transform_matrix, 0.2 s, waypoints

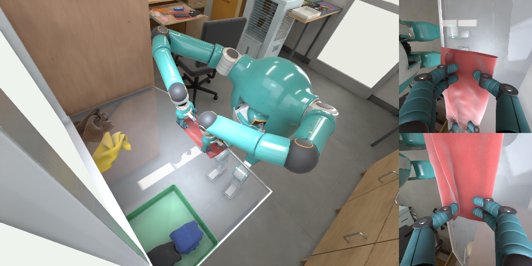R 347 -200 864, -34 2 -94, 94 -7 -34, 26, tips 0 -22 146, 12 21 147, -12 21 147. L 360 -21 865, -34 2 -94, 94 -7 -34, 26, tips 0 22 145, 12 -21 147, -12 -21 147. Base. Camera 814 228 1574, -50 -38 -78, -71 69 12
right matrix: 0.072 0.939 -0.336 0.347 0.997 -0.070 0.020 -0.200 -0.005 -0.336 -0.942 0.864; gripper: 0.026; thumb: 0.000 -0.022 0.146; index: 0.012 0.021 0.147; middle: -0.012 0.021 0.147
left matrix: 0.078 0.937 -0.342 0.360 0.997 -0.074 0.023 -0.021 -0.004 -0.342 -0.940 0.865; gripper: 0.026; thumb: 0.000 0.022 0.145; index: 0.012 -0.021 0.147; middle: -0.012 -0.021 0.147
base: 0.000 0.000 0.000

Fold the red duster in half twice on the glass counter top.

right matrix: 0.073 0.937 -0.342 0.332 0.997 -0.070 0.021 -0.198 -0.004 -0.343 -0.939 0.862; gripper: 0.027; index: 0.012 0.023 0.147; middle: -0.012 0.022 0.147
left matrix: 0.078 0.934 -0.348 0.344 0.997 -0.074 0.024 -0.017 -0.003 -0.349 -0.937 0.864; gripper: 0.029; thumb: 0.000 0.025 0.146; index: 0.012 -0.022 0.146
